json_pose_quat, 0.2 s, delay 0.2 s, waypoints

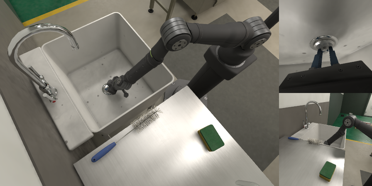R 666 -333 574, 31 -48 -82, 84 54 0, 24. Camera 804 109 1594, -27 -26 -93, -81 58 7
{"arm": {"position": [0.666, -0.333, 0.574], "rotation": [0.262, 0.456, 0.838, -0.145], "gripper": 0.024}}

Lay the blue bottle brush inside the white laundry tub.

{"arm": {"position": [0.666, -0.333, 0.594], "rotation": [0.262, 0.456, 0.838, -0.144], "gripper": 0.032}}
